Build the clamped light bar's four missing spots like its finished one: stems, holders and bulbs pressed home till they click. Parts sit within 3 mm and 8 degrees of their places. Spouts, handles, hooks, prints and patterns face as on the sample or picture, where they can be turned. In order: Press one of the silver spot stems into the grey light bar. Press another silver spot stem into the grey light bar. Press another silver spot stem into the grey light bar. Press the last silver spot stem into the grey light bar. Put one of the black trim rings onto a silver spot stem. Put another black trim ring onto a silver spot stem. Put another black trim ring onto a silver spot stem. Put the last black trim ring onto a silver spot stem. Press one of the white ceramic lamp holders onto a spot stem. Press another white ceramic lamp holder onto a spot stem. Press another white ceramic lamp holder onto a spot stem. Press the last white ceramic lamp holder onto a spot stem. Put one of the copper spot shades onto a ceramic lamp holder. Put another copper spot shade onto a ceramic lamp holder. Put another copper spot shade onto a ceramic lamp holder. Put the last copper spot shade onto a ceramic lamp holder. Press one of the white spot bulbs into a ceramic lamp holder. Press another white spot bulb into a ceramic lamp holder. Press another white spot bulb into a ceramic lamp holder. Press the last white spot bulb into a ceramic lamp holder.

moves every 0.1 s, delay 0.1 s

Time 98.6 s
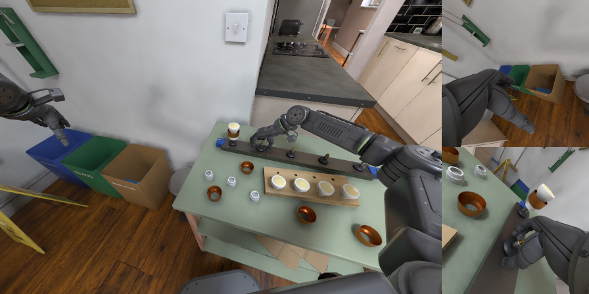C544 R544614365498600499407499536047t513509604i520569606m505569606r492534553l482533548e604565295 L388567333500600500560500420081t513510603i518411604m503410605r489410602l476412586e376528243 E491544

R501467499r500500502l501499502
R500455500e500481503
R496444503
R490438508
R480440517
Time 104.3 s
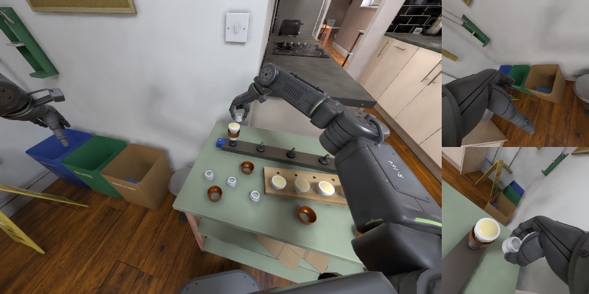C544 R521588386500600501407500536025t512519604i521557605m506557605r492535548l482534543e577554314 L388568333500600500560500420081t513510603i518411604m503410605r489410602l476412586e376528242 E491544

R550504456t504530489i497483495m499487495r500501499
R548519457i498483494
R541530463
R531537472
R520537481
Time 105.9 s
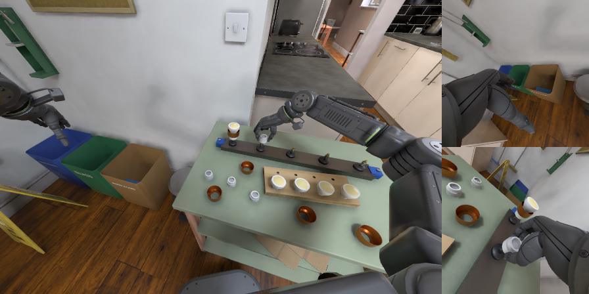C544 R544601365500600500407500536025t513519604i521557605m505556605r492536547l482536543e605560296 L388567333500600500560500420081t513510603i518411604m503410605r489410602l476412586e376528242 E491544

R500506499e499499501
R500506499
R500506499
R501507499t502523493i497486496m501491497
R501509499t503526491i497485495m501490496
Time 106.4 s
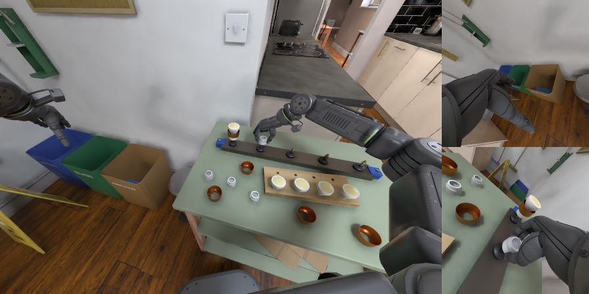C544 R544604366500600500407500536024t513520604i521557605m505556605r492536547l482536543e605561296 L388568334500600500560500420081t513510603i518411604m503410605r489410602l476412586e376528243 E491544

R501510499t503528490i497483495m500489496
R501511499t504530489i498483494m499488495
R501512499
hold
hold
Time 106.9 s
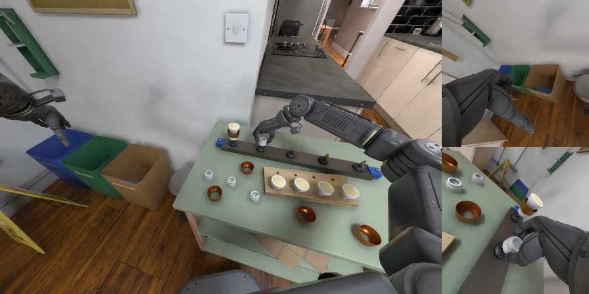C544 R544606366500600500407500536024t512520604i520556605m505555604r492536547l482536543e605562296 L388568334500600500560500420081t513510603i518411604m503410605r489410602l476412586e376528243 E491544

hold
R501503499t502516496i499491498m500495498
R501500499t501500500i500500501m500499500
R501499499t500499500i500501500m500501500
Rt500499500i500501500m500501500
Rt500499500i500502499m500502500
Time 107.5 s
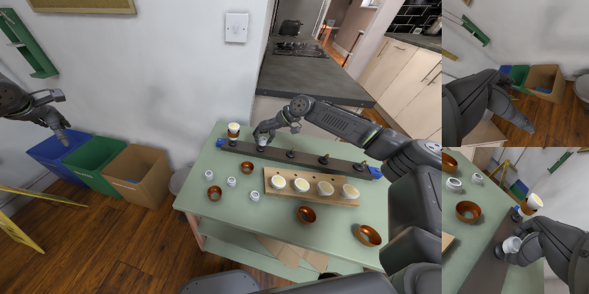C544 R544606365500600500407500536027t512518604i521558606m505557604r492536547l482536543e605561296 L388568334500600500560500420081t513510603i518411604m503410605r489410602l476412586e376528243 E491544

Rt500498500i500502500m500503500
Rt500492500i499509500m500510501r500500502l500498502
Rt501493500m500510501r500499503l500499502
Rt501496500m501506501r500498506l500499503
Ri500502500l500499502
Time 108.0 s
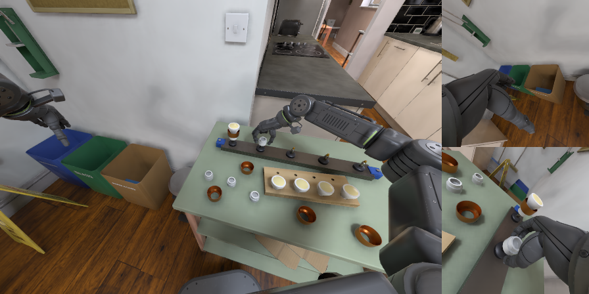C544 R544605365500600500407500536042t512511605i520566605m505566605r492535549l482534544e605561296 L388568333500600500560500420081t513510603i518411604m503410605r489410602l476412586e376528243 E491544

R500496499r500500503l501498503
R500491499r500500502l501499503
R500481499r500500502l501499502
R500471499
R500466499r500500501l500500501
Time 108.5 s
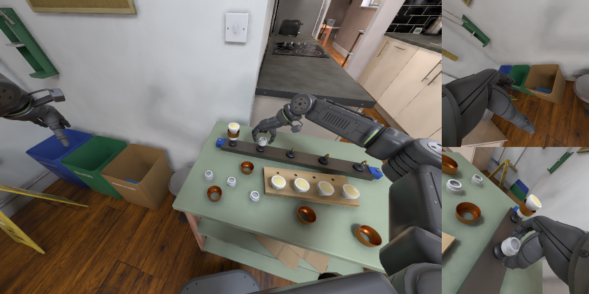C544 R544603365500600500407500536044t512511604i520568605m506567605r492534554l482533548e605561296 L388568333500600500560500420081t513510603i518411604m503410605r489410602l476412586e376528242 E491544

R500468499r500500501
R500477499
Rl500500501
hold
hold
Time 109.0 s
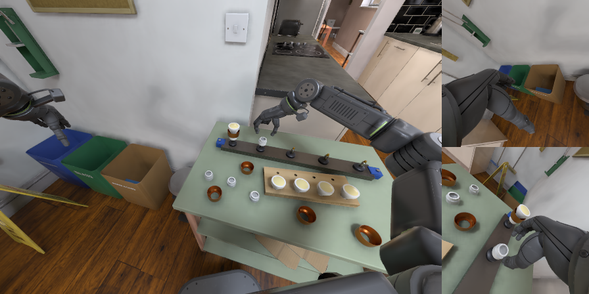C544 R544592365500600500407500536044t512511605i520568605m506567605r492534555l482532549e605557296 L388568333500600500560500420081t513510603i518411604m503410605r489410602l476412586e376528243 E491544

hold
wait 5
B499500496
B498499485
R500499499 B496498469
B493497453
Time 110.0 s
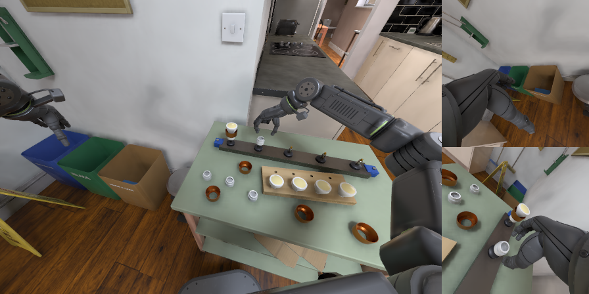C544 R544592365500600500407500536044t512511605i520568605m506567605r492534556l482532550e604557297 L388568333500600500560500420081t513510603i518411604m503410605r489410602l476412586e376528241 E491544

B491496440
B490496431
B490496427
B489496426
B490496430
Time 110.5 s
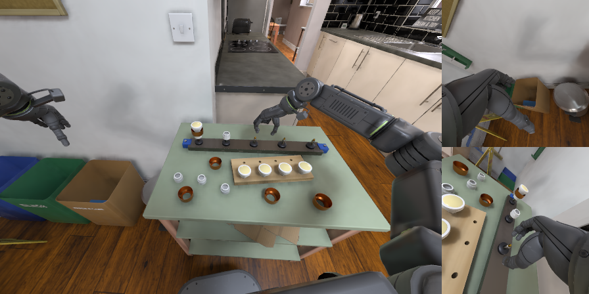C544 R544592365500600500407500536044t512511605i520568605m506567605r492534556l482532550e602557299 L388568333500600500560500420081t513510603i518411604m503410605r489410602l476412586e374528240 E491544

B491496438
B493497451
B495498466
B498499482
hold
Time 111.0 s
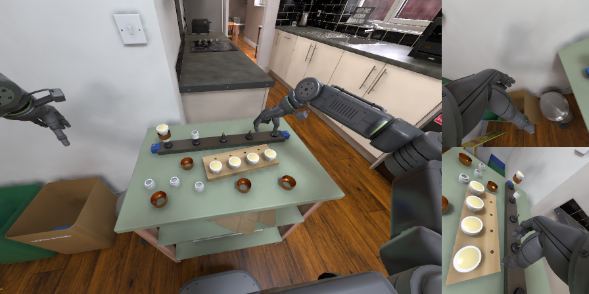C544 R544592365500600500407500536044t512511605i520568605m506567605r492534556l482532550e603557297 L388567334500600500560500420081t513510603i518411604m503410605r489410602l476412586e375528242 E491544

hold
hold
hold
hold
hold
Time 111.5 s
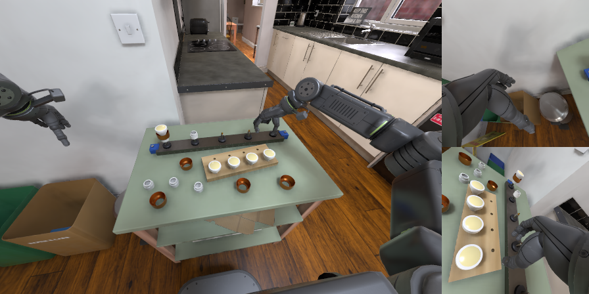C544 R544592365500600500407500536044t512511605i520568605m506567605r492534556l482532550e604557296 L388568333500600500560500420081t513510603i518411604m503410605r489410602l476412586e376528243 E491544

hold
R492496496
R483492492
R468490486
R457490482
R446493478
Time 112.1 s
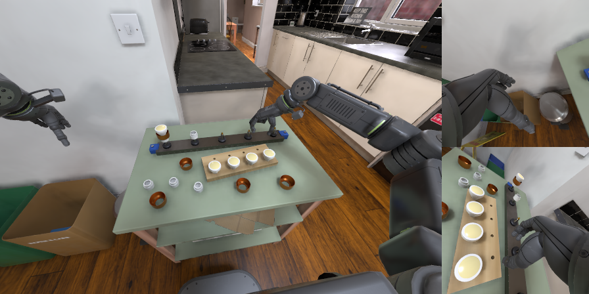C544 R538590363500600500407500536044t512511605i520568605m506567605r492534556l482532550e604557297 L388568333500600500560500420081t513510603i518411604m503410605r489410602l476412586e375528243 E491544

R441495476
R437497474e478495518
R436498474
R436500473
R436501473
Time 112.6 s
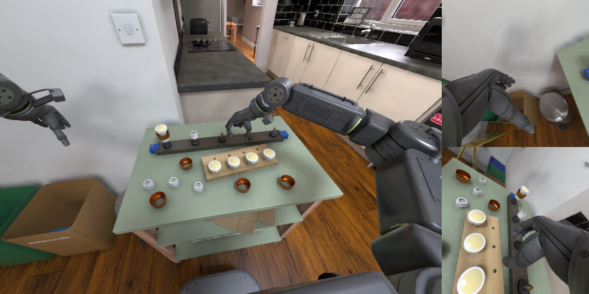C544 R513588354500600500407500536044t512511605i520568605m506567605r492534556l482532550e596555303 L388568333500600500560500420081t513510603i518411604m503410605r489410602l476412586e376528243 E491544

R436502474
R436503474e459496522
R436504474
R437506473
R437506474
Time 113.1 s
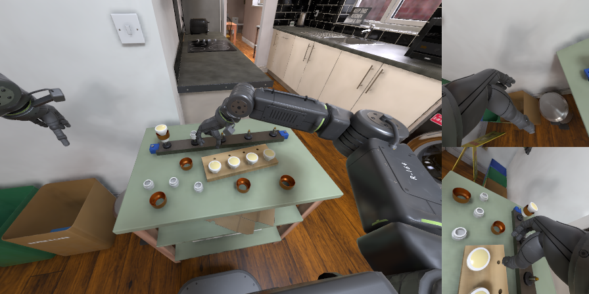C544 R487590344501600500407501536044t512511605i520568605m506567605r492534556l482532550e581554312 L388568333500600500560500420081t513510603i518411604m503410605r489410602l476412586e376528242 E491544

R437508474
R437509474
R438512474e444501508
R438514474
R439517475
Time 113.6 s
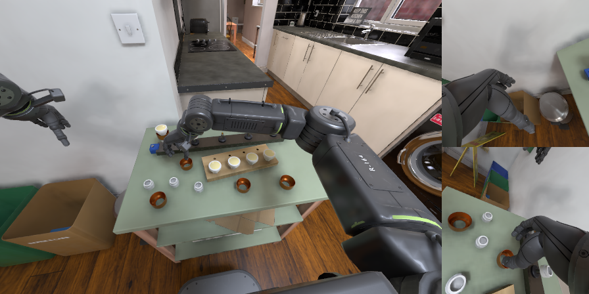C544 R461594334501600499407501536044t512511605i520568605m506567605r492534556l482532550e560554318 L388568333500600500560500420081t513510603i518411604m503410605r489410602l476412586e376528242 E491544

R441521475
R444526477
R453530480
R463532484
R477529490
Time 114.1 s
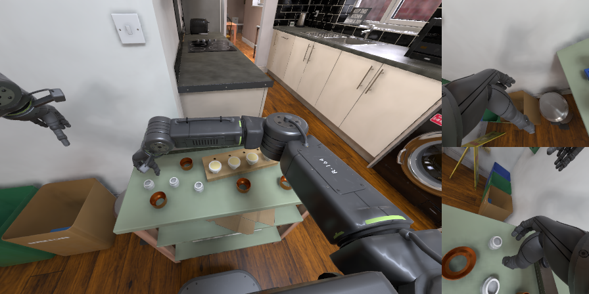C544 R438604325501600499407501536044t512511605i520568605m506567605r492534556l482532550e537558317 L388568333500600500560500420081t513510603i518411604m503410605r489410602l476412586e376528243 E491544

R487525494
R495516497
R499508499
hold
hold
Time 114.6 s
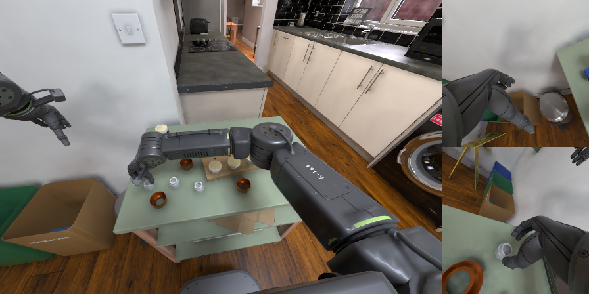C544 R433612323500600500407500536044t512511605i520568605m506567605r492534556l482532550e530564315 L388568333500600500560500420081t513510603i518411604m503410605r489410602l476412586e376528243 E491544

hold
hold
hold
Re498497500
R502499500
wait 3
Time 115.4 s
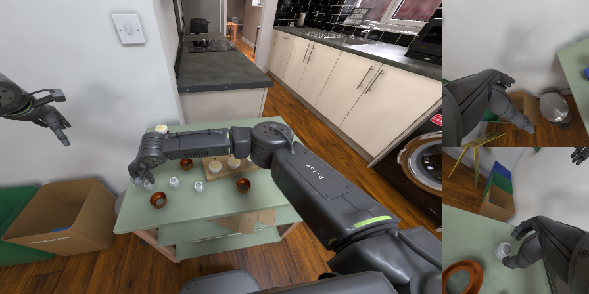C544 R433612323500600500407500536044t512511605i520568605m506567605r492534556l482532550e531563315 L388568333500600500560500420081t513510603i518411604m503410605r489410602l476412586e376528243 E491544

R502509499t500502500i500498500m500499500
R502518498t500506500i500497500m500497500
R502523498t500502500i500498500m500499500
R502520499
R502513499e499512498
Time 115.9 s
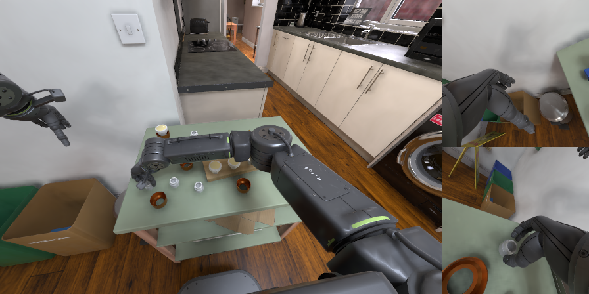C544 R434617323500600500407500536039t513514605i520565605m506566605r492534556l482532550e531566315 L388568333500600500560500420081t513510603i518411604m503410605r489410602l476412586e376528243 E491544

Re499510498
hold
hold
hold
hold
Rt500505500i500495500m500495500
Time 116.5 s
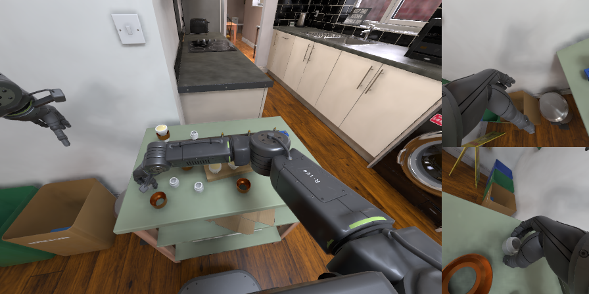C544 R434620323500600500407500536040t512513605i520566605m506566605r492534556l482532550e531569314 L388568333500600500560500420081t513510603i518411604m503410605r489410602l476412586e376528243 E491544

hold
Ri500495500m500495500
Rt500504500i500494500m500495500
Rt500504500i500494500m500495500
Rt500499500i500499500m500494500
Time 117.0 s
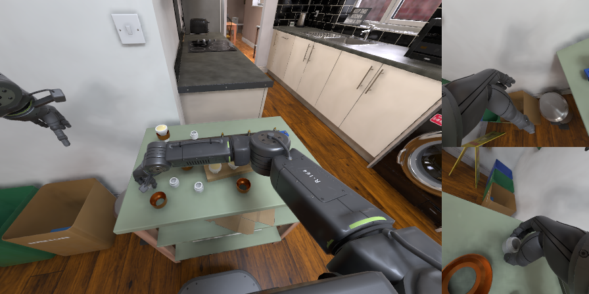C544 R434620323500600500407500536029t512517605i520559606m506559606r492534556l482532550e531569314 L388568333500600500560500420081t513510603i518411604m503410605r489410602l476412586e376528243 E491544

Rt501507499i499497499m500497499
Rt502519495i499492497m499493497r500500498l500501498
Rt503529491i498487496m499490495l501500498
Rt502526491r500500497l501500498
R501496499i498486496m500489495l501500498
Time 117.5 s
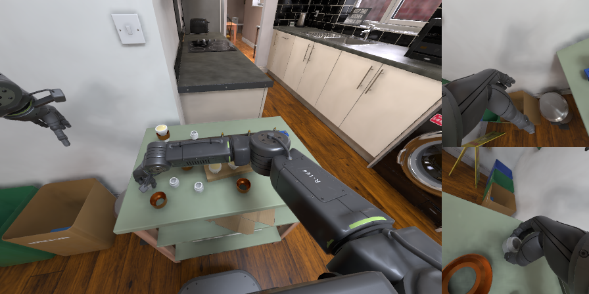C544 R434620323500600500407500536025t513520604i520558605m505557605r492534554l482533548e531569314 L388568333500600500560500420081t513510603i518411604m503410605r489410602l476412586e376528243 E491544

R501491499m500489496r500500498
R504482502r500500498l500500498
R510473507t502521494i499487497m500490497r500500498l500500498
R519467515t502520494i499488497r500500498
R530464525r500500498l500501498
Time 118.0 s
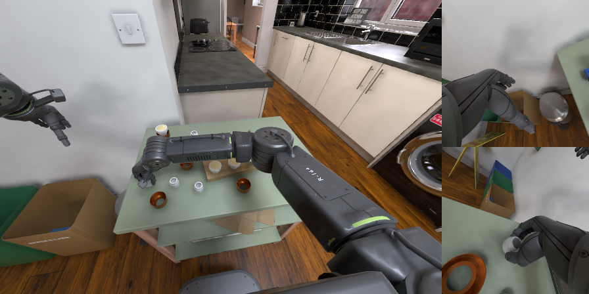C544 R435614324500600500407500536025t512520604i520558605m505557605r492534551l482533545e532567315 L388568333500600500560500420081t513510603i518411604m503410605r489410602l476412586e376528243 E491544

R540466532r500500498
R546471537t502522494i498487497m499489496r500501498e541484507
R550477540t503524492i497486496m499488495l500501499e542488505
R551481542t503527490i497484495m499487494e541489503
R551485542r499501499
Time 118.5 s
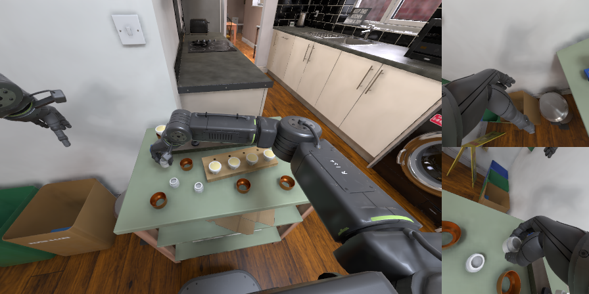C544 R452603338500600500407500536024t512520604i520558606m505557605r492535548l482534543e546561318 L388568333500600500560500420081t513510603i518411604m503410605r489410602l476412586e376528243 E491544

R552488543t504527490m500488495
R552490543t503520494i499488497m501491497
R553492544r500501499l500501500
R553494543t502522493i499487496
R553496543t503525492i498486496m500489496
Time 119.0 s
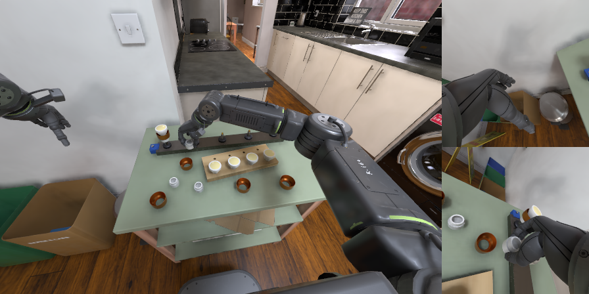C544 R472598356500600500407500536025t512520604i520558606m505557605r491536547l482535543e561559318 L388568333500600500560500420081t513510603i518411604m503410605r489410602l476412586e376528242 E491544

R553498543t503527491i497484495m499487495
R553501543t504529489m499486494e515500497
R550502541
R545504537
R536506529
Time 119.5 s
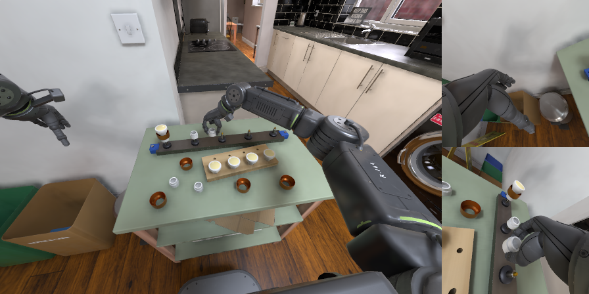C544 R493598373500600499407500536024t512520604i520558606m505557605r491536547l482536543e569560316 L388568333500600500560500420081t513510603i518411604m503410605r489410602l476412586e376528242 E491544

R526508521
R517508513
hold
Rt502521494i499487496m500490496
Rt502520494i499488496m500491496
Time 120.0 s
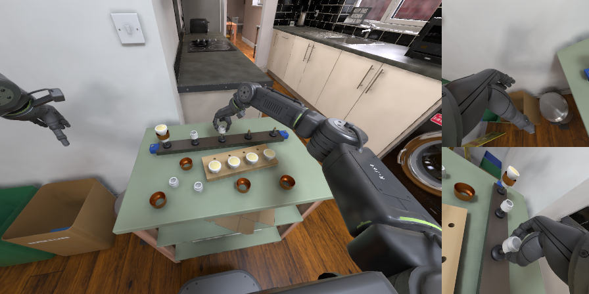C544 R502601380500600499407500536024t512520604i520558606m505557605r491536547l482536543e570561316 L388568333500600500560500420081t513510603i518411604m503410605r489410602l476412586e376528242 E491544

R501499499501500500500
hold
hold
R501500499
R501502499501500501500
R501504500501501502500
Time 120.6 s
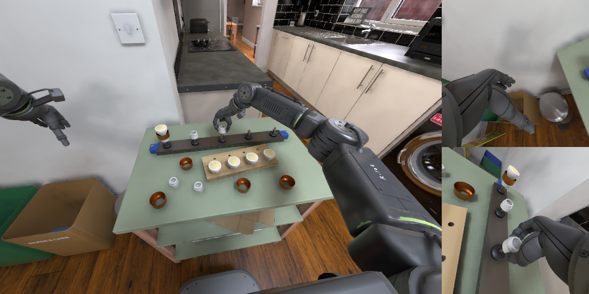C544 R502601381500600500407500536025t512520604i521557605m505557605r491536547l482536543e570562316 L388568333500600500560500420081t513510603i518411604m503410605r489410602l476412586e376528242 E491544

R501505500
R501505499
R501506499
R501506499
R501506499
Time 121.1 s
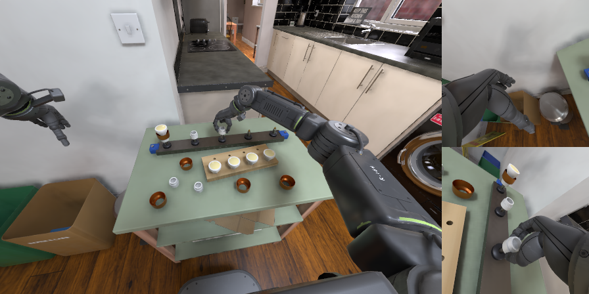C544 R502603381498600501407498537025t512520604i521557605m505557605r491536547l482536543e571563315 L388568333500600500560500420081t513510603i518411604m503410605r489410602l476412586e376528242 E491544

R501507499t503522494i498487497
R501508499t504525492i498486496m500489496
R501510499t504527490i497484495m499488495
R501511499t505529489m499487495
R501512499
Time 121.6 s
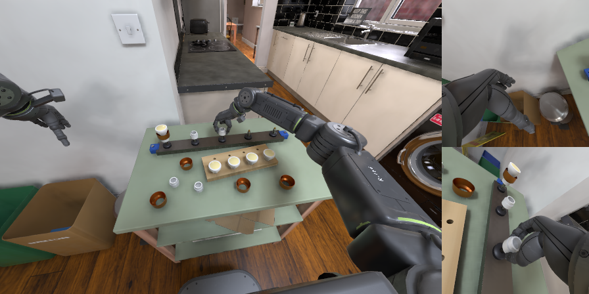C544 R502604381498600501407498537024t512520604i521557605m505557604r491536547l482536543e570564316 L388568334500600500560500420081t513510603i518411604m503410605r489410602l476412586e376528243 E491544

hold
hold
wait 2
R501503499t502515496i499492498m500494498
R501500499t500499500i500499500m500500501
R501499499i500501500m500501500
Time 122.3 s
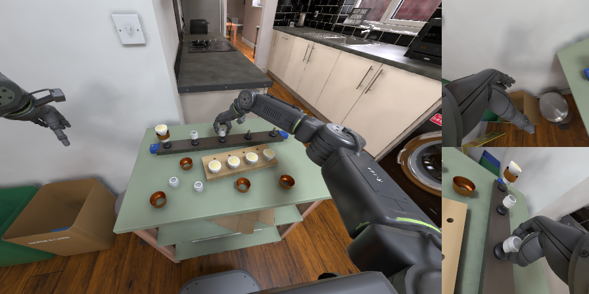C544 R502605381498600501407497537024t512520604i520557605m505556604r491536547l482536543e570565316 L388568334500600500560500420081t513510603i518411604m503410605r489410602l476412586e376528243 E491544

Rt500499500i500502500m500502500
Rt500499500i500502500m500502500
Rt500498500i500503500m500503500
Rt501492500i500508500m500508500r500499503l500498502
Rt501493500i500507500m500508500l500499502
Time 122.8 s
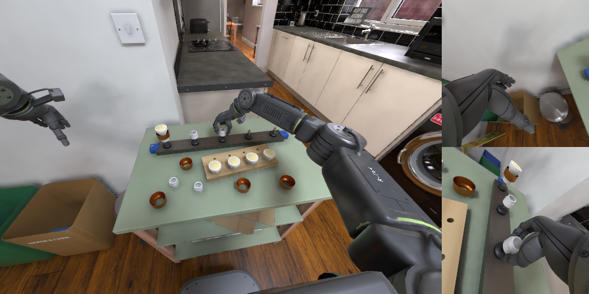C544 R502605381498600501407498537030t512517604i520561605m505559605r491536547l482536543e570564315 L388567333500600500560500420081t513510603i518411604m503410605r489410602l476412586e376528242 E491544

Rt501496500m501506500r500498506l500498504
hold
R501494499r500500503l500500501
R501486499r500500502l501500501
R496479494r500500502l501500501
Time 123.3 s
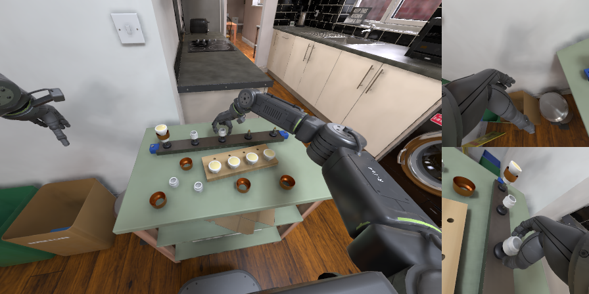C544 R502605381498600501407498537044t513511604i520567605m505567605r492534553l481533547e571564315 L388568333500600500560500420081t513510603i518411604m503410605r489410602l476412586e376528242 E491544

R488475484
R477477471500501500500l500500501e505486500
R467483458l500500501
R460489449499502500500l500500501
R456495444499502500500l500500501
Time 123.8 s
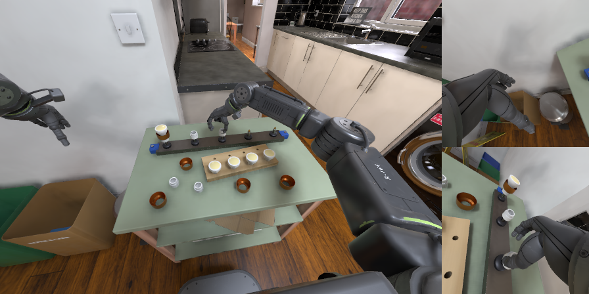C544 R496597374499600501407498538044t513511604i520567605m505568605r492534555l482533548e572560315 L388568333500600500560500420081t513510603i518411604m503410605r489410602l476412586e376528242 E491544

R455500442499503500500l500500501
R455503442
R455506443499503500500
R455508443
R455513444499503500500e469500506
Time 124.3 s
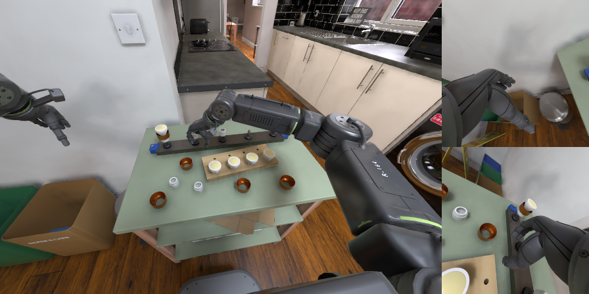C544 R477597352499600501409499541044t513511604i520567605m505568605r492534555l482533549e569558316 L388568333500600500560500420081t513510603i518411604m503410605r489410602l476412586e376528242 E491544

R456517444500502500500e465504505
R460522449500502500500e467509503
R467526457e469515501
R477527469499501500500e476515500
R486527480
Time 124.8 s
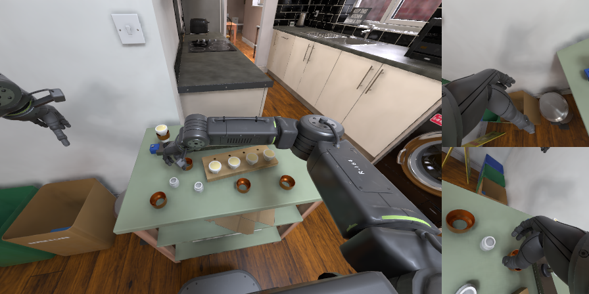C544 R460605331500600501410500544044t513511604i520567605m505568605r492534555l482533549e557561318 L388568333500600500560500420081t513510603i518411604m503410605r489410602l476412586e376528243 E491544

R493520489500501500500
R498512495
hold
hold
hold
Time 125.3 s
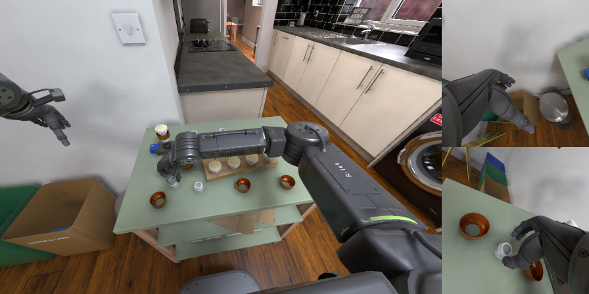C544 R456612326500600500411500545044t513511604i520567605m505568605r492534555l482533549e552565318 L388568333500600500560500420081t513510603i518411604m503410605r489410602l476412586e376528243 E491544

R501509499t500502500i500498500m500498500
R502519499t500506500i500497500
R502524499t500501500i500499500
R502521499
R501513499
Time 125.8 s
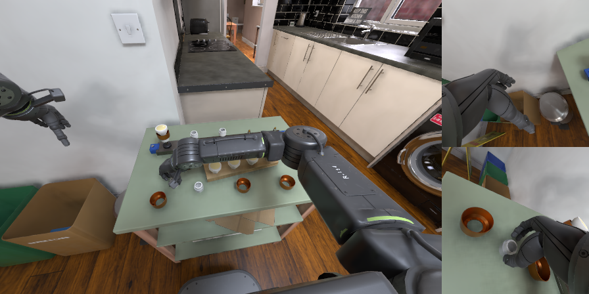C544 R456617326500600500411500545039t513514604i520565605m505566605r492534555l482533549e553568317 L388568333500600500560500420081t513510603i518411604m503410605r489410602l476412586e376528243 E491544

hold
hold
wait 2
Rt500505500i500495500m500496500
hold
Ri500495500m500496500
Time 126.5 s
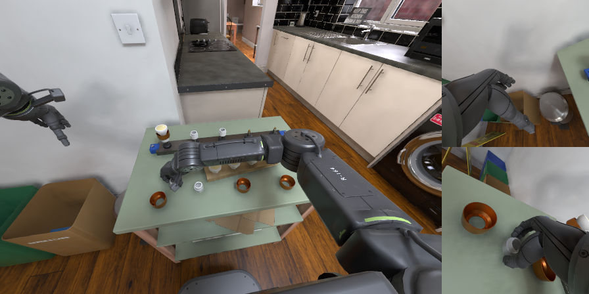C544 R456620326500600500411500545039t513513604i520565605m505565605r492534555l482533549e552570317 L388568333500600500560500420081t513510603i518411604m503410605r489410602l476412586e376528243 E491544

Rt500504500i500495500m500496500
Ri500495500m500496500
Rt500499500i500499500m500496500
Rt499500500i500499500m500501500
Rt501512498i499494499m500496499r500500499
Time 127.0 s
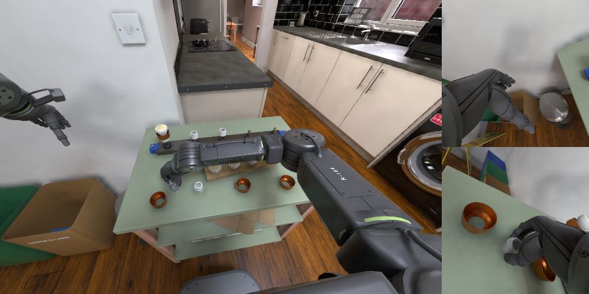C544 R456620326500600500411500545030t513517604i520559606m505559605r492534555l482533549e552570317 L388568333500600500560500420081t513510603i518411604m503410605r489410602l476412586e376528243 E491544

Rt502524494i499488497m499491497r500500497l501500498
Rt503530490i498485495m499486495
R502496500i498484495
R502490500t503528490i498483495m500485494r500500498l500500498
R506481503i498484495r500500498
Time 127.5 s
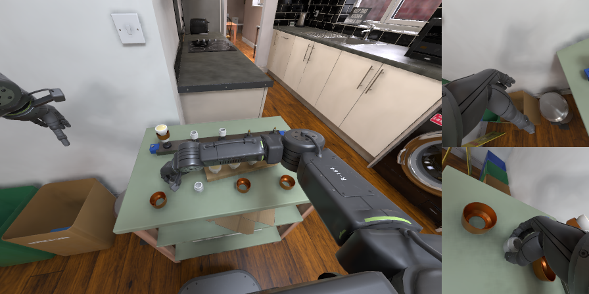C544 R456620326500600500411500545025t513520604i520557605m505558605r492534553l482533548e552570317 L388568333500600500560500420081t513510603i518411604m503410605r489410602l476412586e376528243 E491544

R512472508r500500498l500500498
R523467516
R535464526r500500498l500501498e533478500
R546467535e540477498
R552471540
